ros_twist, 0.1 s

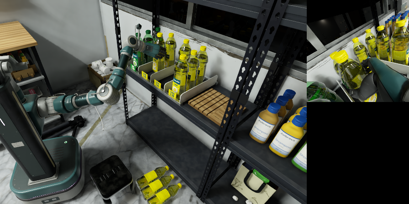R 207 -827 837, 64 -57 -52, -67 -74 -1, 61, tips 14 10 125, 20 85 125, 3 86 125, -13 82 122, -27 81 109. Base. Camera -889 -469 1360, 74 -22 -64, -27 -96 1

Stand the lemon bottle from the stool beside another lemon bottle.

twist: {linear: {x: 0.000, y: 0.000, z: 0.000}, angular: {x: 0.00, y: 0.00, z: 0.00}}
gripper: {position: 0.046}
thumb: {thumb_x: 0.000, thumb_y: 0.000, thumb_z: 0.000}
index: {index_x: 0.000, index_y: 0.000, index_z: 0.000}
middle: {middle_x: 0.000, middle_y: 0.000, middle_z: 0.000}
ring: {ring_x: 0.000, ring_y: 0.000, ring_z: 0.000}
little: {little_x: 0.000, little_y: 0.000, little_z: 0.000}
cmd_vel: {linear: {x: 0.000, y: 0.000}, angular: {z: 0.00}}
